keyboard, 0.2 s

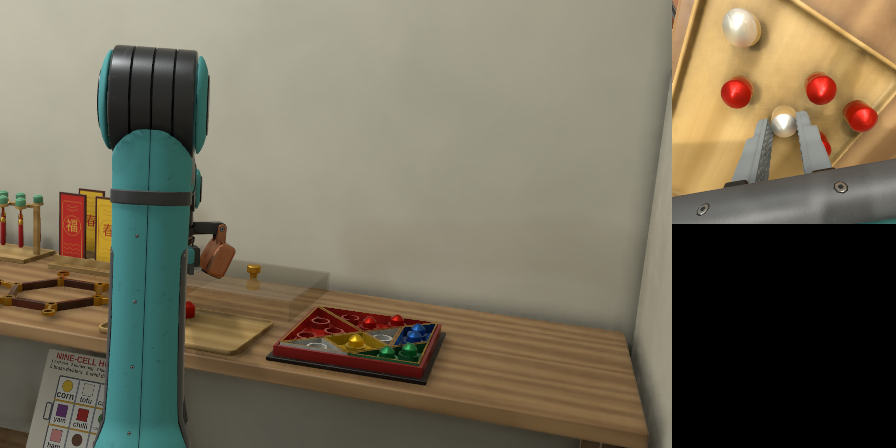R -277 432 1409, 0 100 0, -42 0 91, 25. Camera 468, 1 18 98, 100 -7 0

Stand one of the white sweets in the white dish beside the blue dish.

> x3
